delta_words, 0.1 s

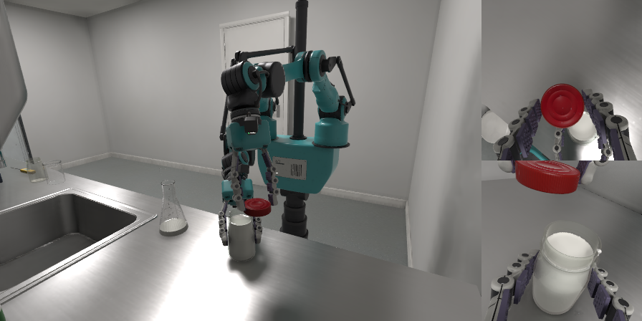R -11 335 519, 6 44 -90, -100 0 -6, 63. L 25 226 485, 10 94 -33, -95 0 -30, 58. Camera 387, -1 28 96, 100 4 0

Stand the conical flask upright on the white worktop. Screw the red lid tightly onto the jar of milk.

R right 0 close 14 L left 29 up 3 away 30 ccw 15 close 11
